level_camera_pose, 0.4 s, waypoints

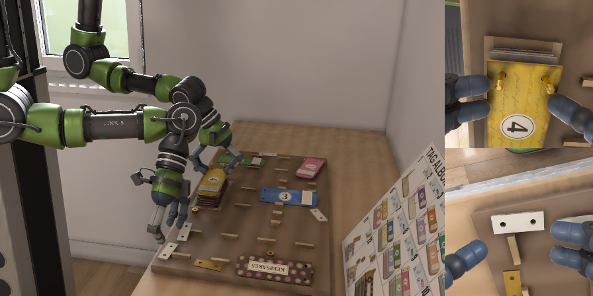R -109 517 804, -3 100 1, 32 0 95, 50, tips 0 -34 131, 12 33 132, -12 33 133. L -12 520 1114, 2 100 0, 98 -2 -20, 45, tips 0 31 129, 12 -31 130, -12 -30 131. Base. Camera 583, 0 37 93, 100 -1 0
R473629451497600501532500595050t500500500i500500500m500500500 L497630528502600500598498480045t500500500i500500500m500500500 B500500500

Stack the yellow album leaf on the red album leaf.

L497633529502600500598498480030t500484493i500512496m500512496
